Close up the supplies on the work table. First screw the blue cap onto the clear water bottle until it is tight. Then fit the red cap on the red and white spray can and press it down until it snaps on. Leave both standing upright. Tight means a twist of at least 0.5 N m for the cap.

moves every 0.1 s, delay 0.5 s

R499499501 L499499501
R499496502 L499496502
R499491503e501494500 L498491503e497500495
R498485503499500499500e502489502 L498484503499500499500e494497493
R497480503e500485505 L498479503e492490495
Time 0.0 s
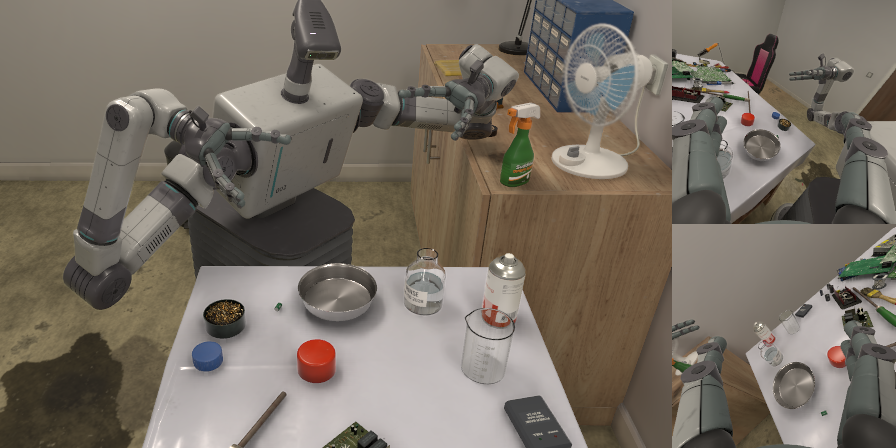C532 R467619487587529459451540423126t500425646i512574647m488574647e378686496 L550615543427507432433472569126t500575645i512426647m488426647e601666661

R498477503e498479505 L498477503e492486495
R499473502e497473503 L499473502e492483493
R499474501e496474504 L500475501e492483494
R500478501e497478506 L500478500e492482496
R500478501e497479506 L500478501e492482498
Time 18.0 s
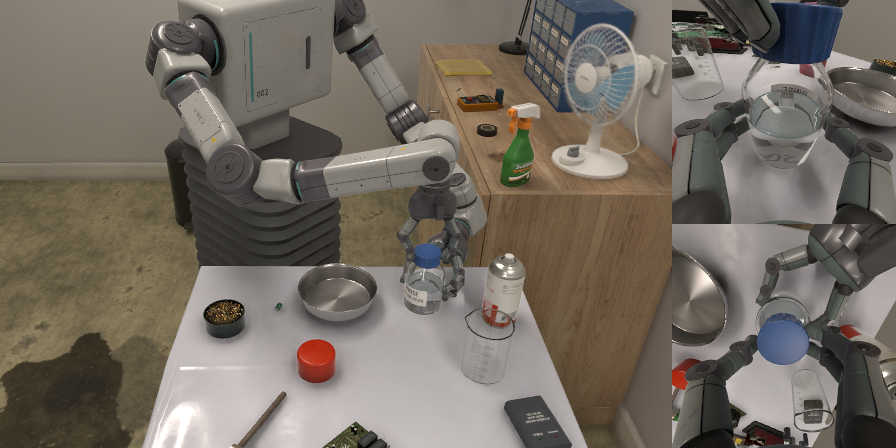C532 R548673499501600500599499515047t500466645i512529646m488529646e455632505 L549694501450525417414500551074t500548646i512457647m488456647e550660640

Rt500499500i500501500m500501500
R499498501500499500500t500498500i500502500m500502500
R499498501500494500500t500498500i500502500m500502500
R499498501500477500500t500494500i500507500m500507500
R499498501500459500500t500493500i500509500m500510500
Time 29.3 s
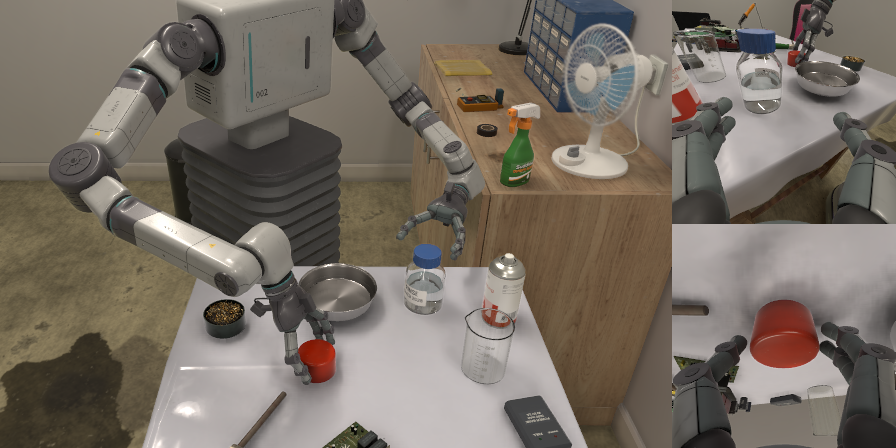C532 R492698452537592487532500595078t500451646i512546647m488546647e385629497 L553688531451525417414500551112t500565645i512436647m488436647e555659672

Rt500503500i500495500m500495500
Rt500499500i500500499m500495500
R500497502t500501500i500499500m500499500
R500493502t500505499i500497499m500498499
R501487501t500510499i500494499m500496499
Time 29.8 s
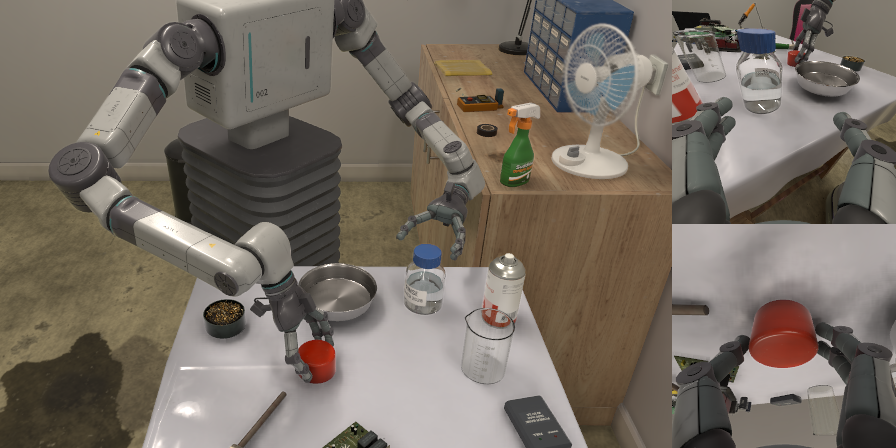C532 R492698452537592487532500595069t500454646i512541647m488541647e385629497 L553688531451526417414500551112t500565645i512436647m488436647e555659672

R502475502t500510499i500493499m500494499
R506465504500501500500t500510499i500492499m500492499
R516461508i500491499
R526463512
R535468515t500509500
R540475518500501500500
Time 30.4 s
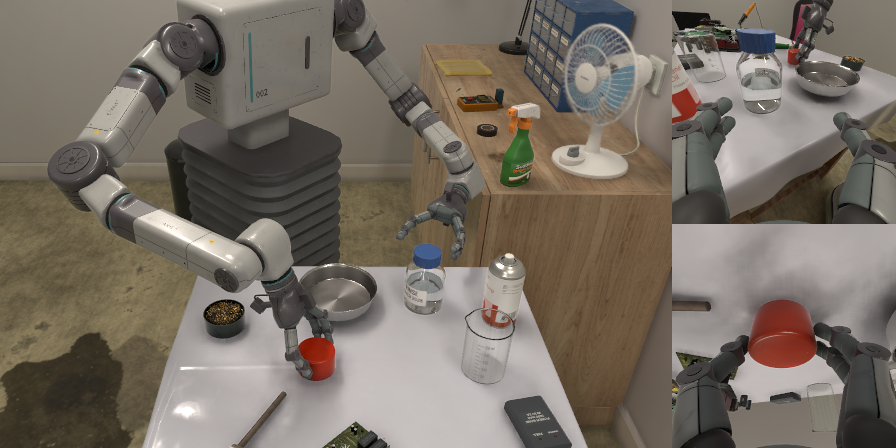C532 R492694452537592487532500595066t500456645i512539646m488539646e384627496 L553688531451526417414500551112t500565645i512436647m488436647e555659672

R543480520
R543484519
R544484519
R543485519499501500500
R545484520
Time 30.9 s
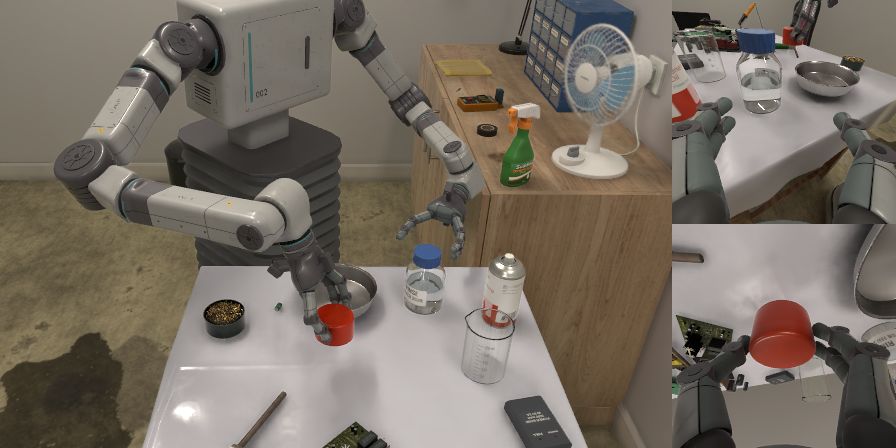C532 R507675458537592487534500594063t500458645i512538646m488537646e396627493 L553688531451526417414500551112t500565645i512436647m488436647e555659672

R544485520500501500500
R543485519
R544485520500501500500
R544485519
R544485520
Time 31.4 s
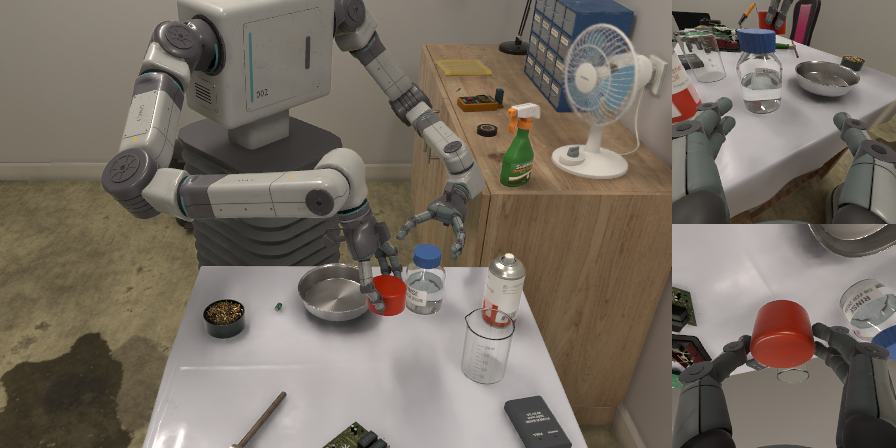C532 R529668467537592486535500594062t500458646i512537646m488537646e418629492 L553688531451525417414500551112t500565645i512436647m488436647e555659672

R544485520499501499500
R542486519
R543486519
R543487519500501500500
R539492517
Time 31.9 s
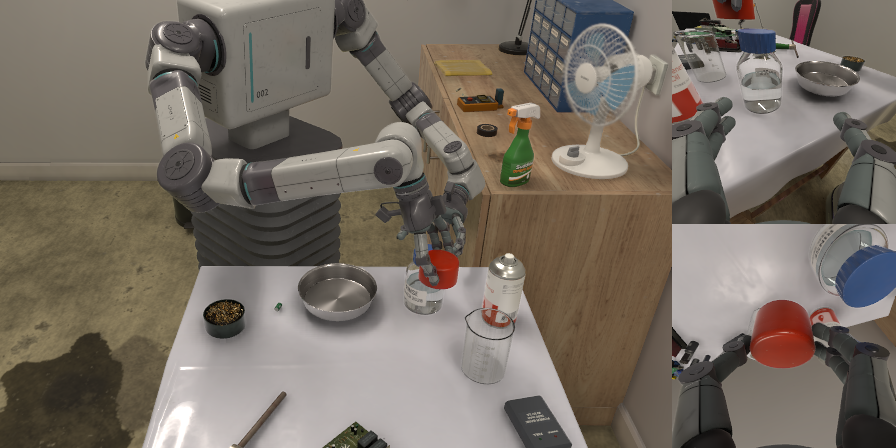C532 R556660478536592486536500593062t500458646i512537646m488537646e443626496 L553688531451525417414500551112t500565645i512436647m488436647e555659672

R531498514
R520502509
R508505504
R500503501
R498500500500500499500
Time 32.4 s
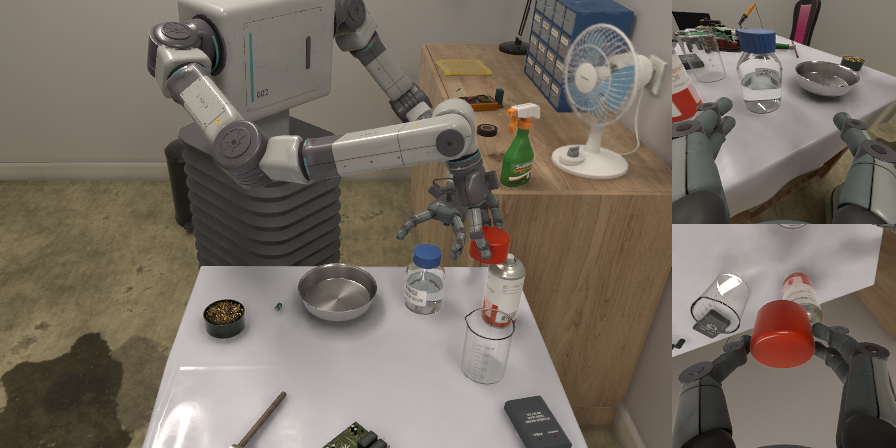C532 R577654486536592485537500593062t500458646i512537646m488537646e466617505 L553688531451525417414500551112t500565645i512436647m488436647e555659672

hold
hold
hold
hold
R497499500
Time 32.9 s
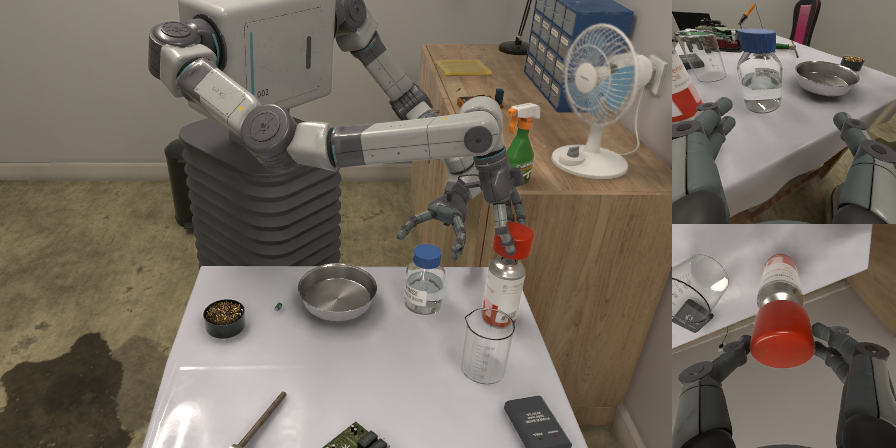C532 R585656490536592485537500593062t500458646i512537646m488537646e471615509 L553688531451525417414500551112t500565645i512436647m488436647e555659672

R496499499
hold
R498498500
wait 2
R499502500
R499508500
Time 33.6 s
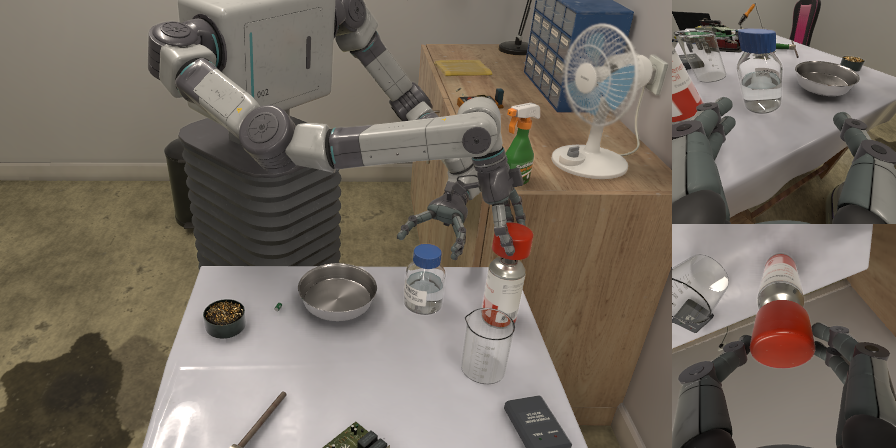C532 R585656489536592485538500593062t500458646i512537646m488537646e470615509 L553688531451525417414500551112t500565645i512436647m488436647e555659672

R498515500
R498518500
R498515499
R498510500
R499507500
R499507500
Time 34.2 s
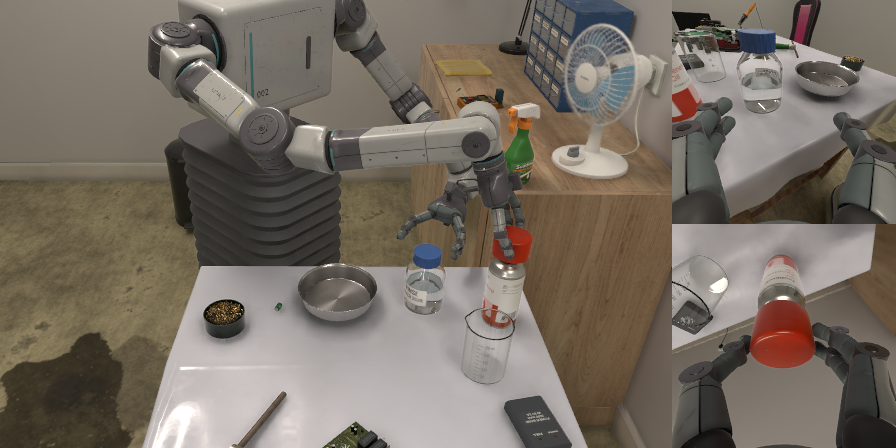C532 R585660489536592485537500593062t500458646i512537646m488537646e470617509 L553688531451525417414500551112t500565645i512436647m488436647e555659672

hold
R498502500
hold
hold
R498504500t500518498i500487499m500488499
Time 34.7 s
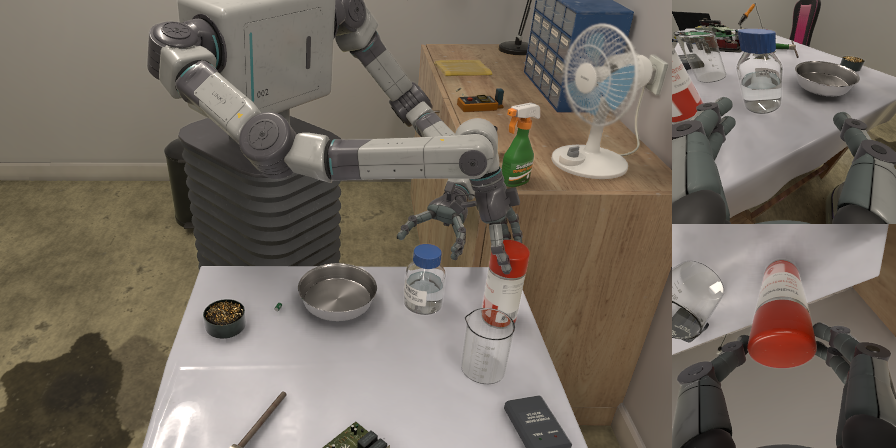C532 R585667489536592485537500593065t500456646i512539646m488538646e470619510 L553688531451525417414500551112t500565645i512436647m488436647e555659672

R498505500t500528494i500480497m500481497
R498507500t500530493i500478496m500479496
R498509500
R498510500m500478496
R498511500
R498512500
R498513500
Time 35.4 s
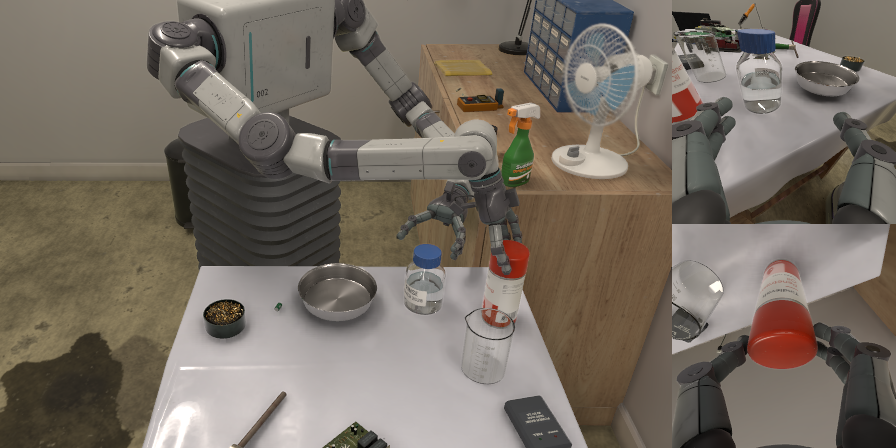C532 R585667489537592485537500593064t500457645i512539646m488538646e470619510 L553688531451525417414500551112t500565645i512436647m488436647e555659672

R498514500
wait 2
R498508500
R498504500
R498499500
R498495500
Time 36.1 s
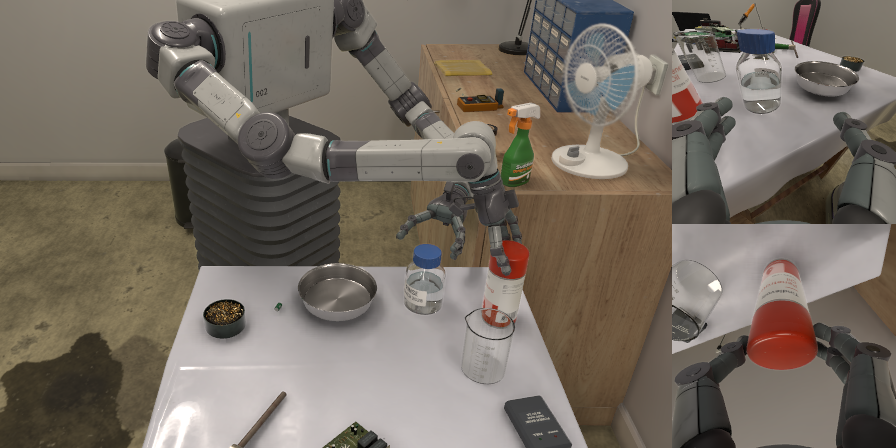C532 R585667489538591485537500593064t500456645i512538646m488537646e470620510 L553688532451525417414500551112t500565645i512436647m488436647e555659672

R498493500
R498492501
R498492501
R498495501
hold
hold
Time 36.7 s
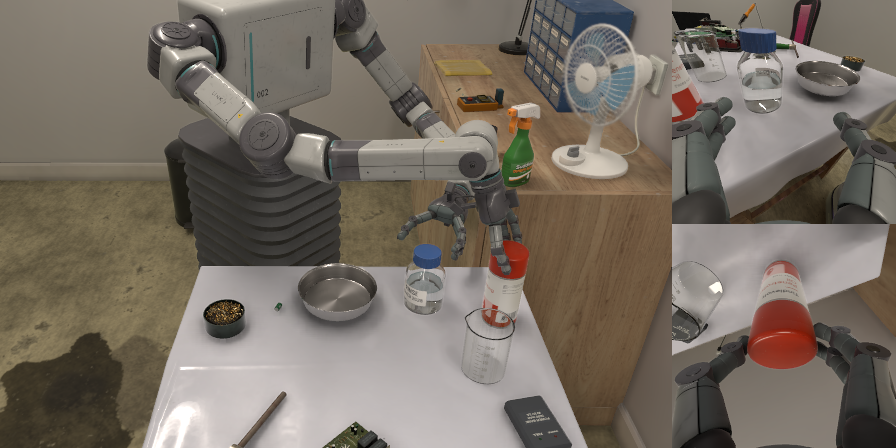C532 R585667489536592485537500593064t500457645i512538646m488538646e470619510 L553689531451525417414500551112t500565645i512436647m488436647e555659672

hold
R498500500
R498502501
R498503501
R498502500
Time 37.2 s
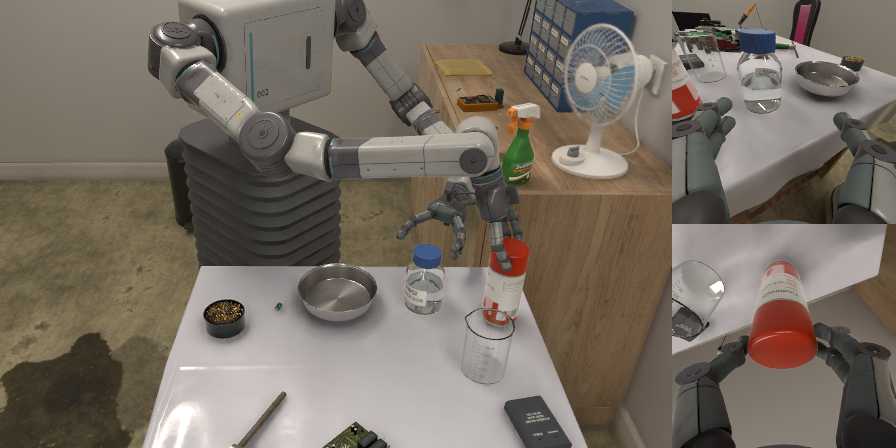C532 R585665489536592485538500593064t500457645i512539646m488538646e470619510 L553688531451525417414500551112t500565645i512436647m488436647e555659672

R498500500
hold
hold
R499499500t500515499i500489499m500489499
Rt500501500i500500501m500500501
R498498501t500499500i500501500m500501500
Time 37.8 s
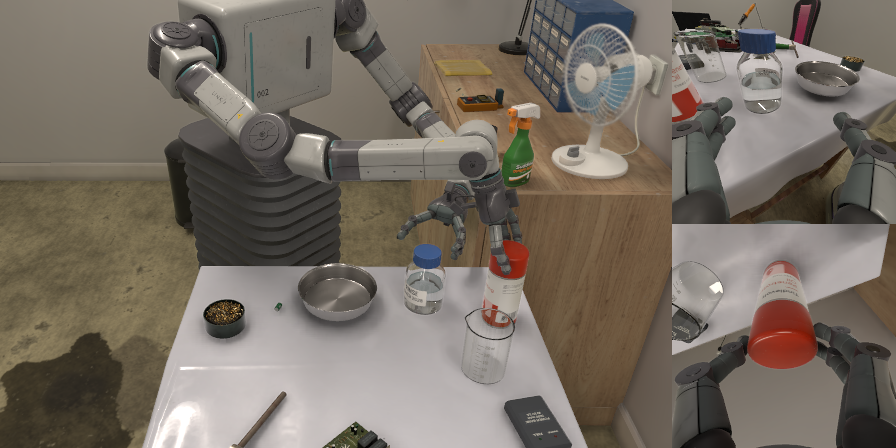C532 R585667489536592485537500593064t500457645i512538646m488538646e470619510 L553688531451525417414500551112t500565645i512436647m488436647e555659672

Rt500499500i500501500m500501500
Rt500499500i500502500m500502500
Rt500498500i500503500m500503500
Rt500492500i500509500m500510500
R499496500t500486500i500514500m500515500
R499490500t500489500i500513500m500514500
R497483501t500495501
R490473504
R481467508t500501500
R471471513499501500500t500501500e482506486
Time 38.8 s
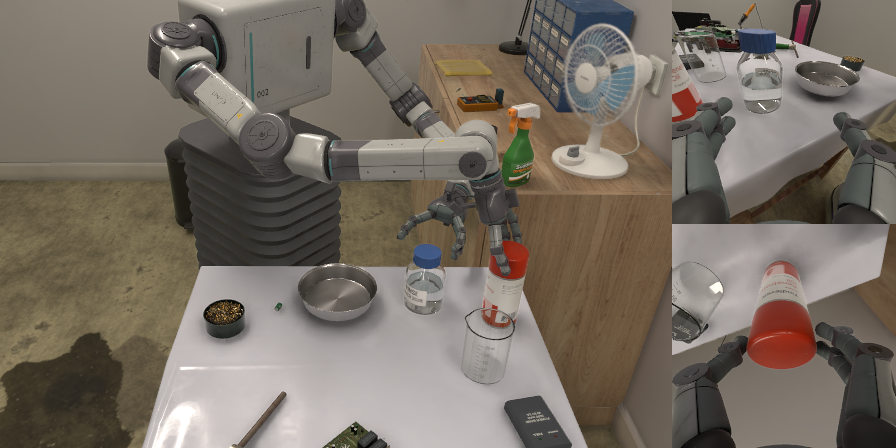C532 R585667489536592485537500593079t500449645i512546647m488545647e470619510 L553688531451525417414500551112t500565645i512436647m488436647e555659672

R465480515499501501500
R470489513
R480494509
R490498505
hold
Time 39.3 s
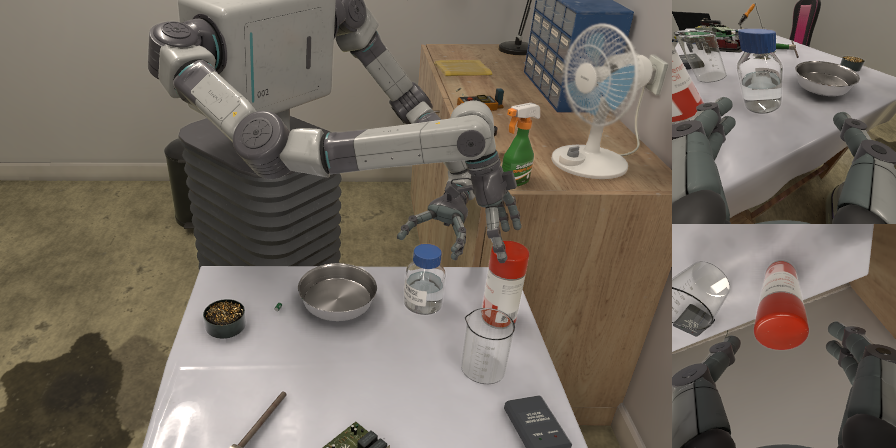C532 R578654492536592484538501593097t500442645i512556647m488557647e464619505 L553688531451525417414500551112t500565645i512436647m488436647e555659672

hold
hold
hold
hold
hold
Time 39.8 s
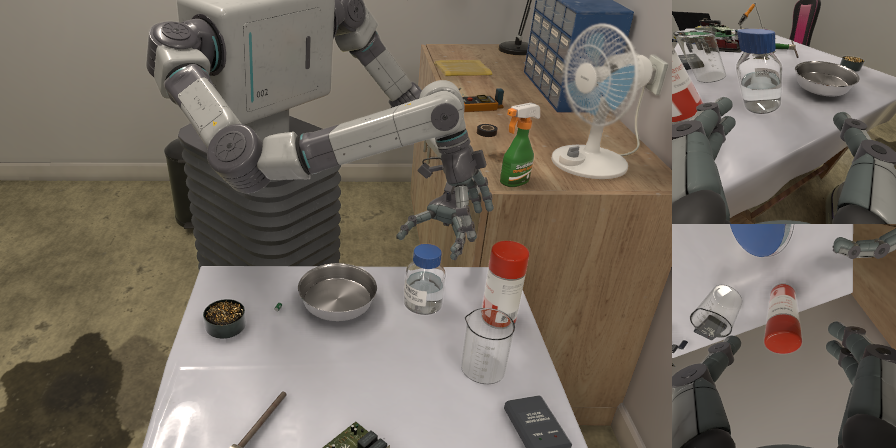C532 R569651496536592484538501592097t500442646i512556647m488557647e457621501 L553688531451525417414500551112t500565645i512436647m488436647e555659672

hold
hold
hold
hold
hold
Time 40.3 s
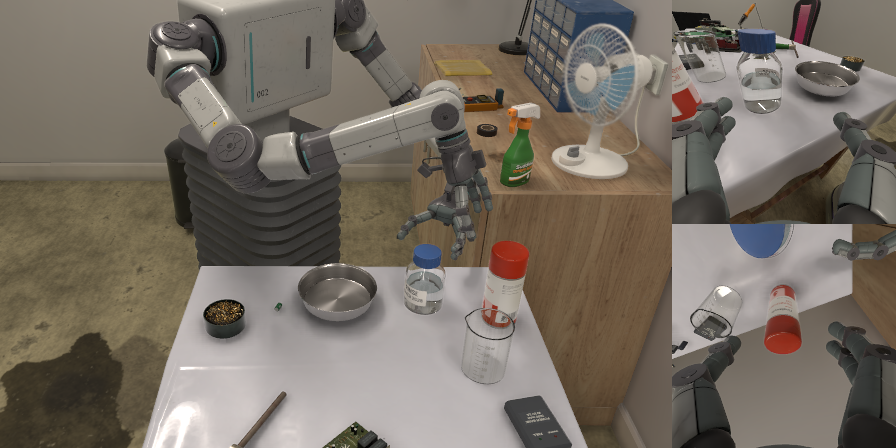C532 R569651496535592484538501592097t500442646i512556647m488557647e457621501 L553688531451525417414500551112t500565645i512436647m488436647e555659672

hold
hold
hold
hold
hold
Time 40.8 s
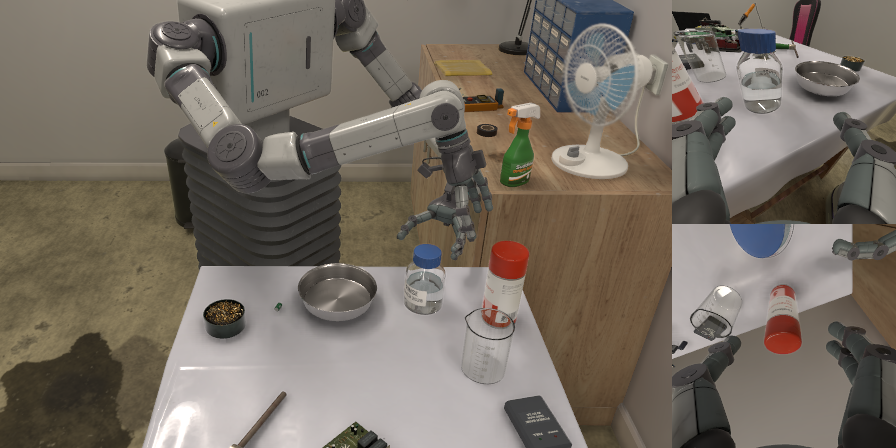C532 R569651496535592484538501592097t500442646i512556647m488557647e457621501 L553688531451525417414500551112t500565645i512436647m488436647e555659672

done
